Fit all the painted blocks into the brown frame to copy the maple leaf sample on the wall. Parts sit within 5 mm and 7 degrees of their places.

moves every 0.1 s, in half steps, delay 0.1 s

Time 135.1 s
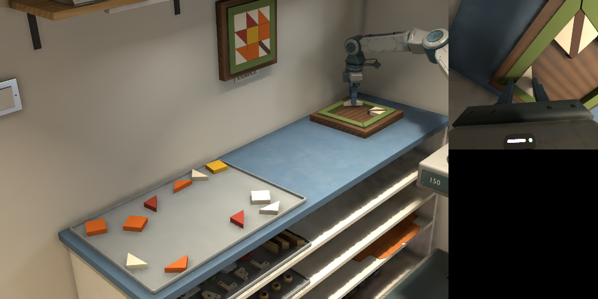C526 R620712795499600501498501400052e679639731

hold
R500498500
R500484498
R497468492
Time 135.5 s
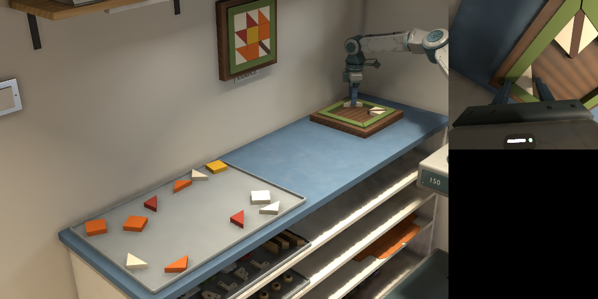C526 R620710795499600501498501400052e679639731

R483462466
R466468434500498500500
R451480402500494500500
R442492383500492500500
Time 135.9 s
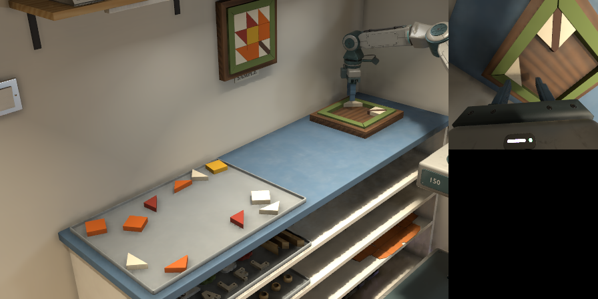C526 R614705784499600501500501400052e681630728

R439498374500490500500
R437500374498490500500
R439500374498488500500
R439502374498486500500
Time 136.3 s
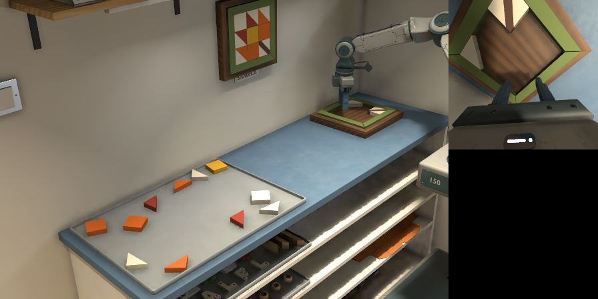C526 R600705755500600501509501400052e680622724

R437500374498484500500
R437500376498484500500
R437500376500484500500
R439500374500484500500
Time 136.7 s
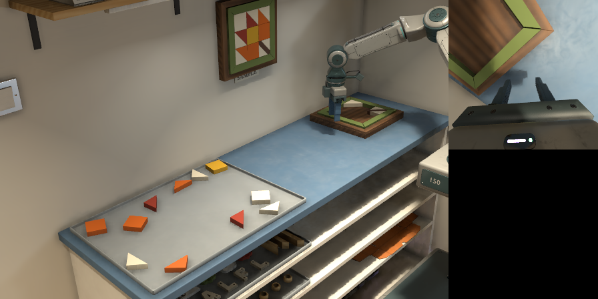C526 R587705729500600501520501402052e671617720

R439500374498484500500
R437502376498484500500
R437502376500482500500
R439500374500482500500
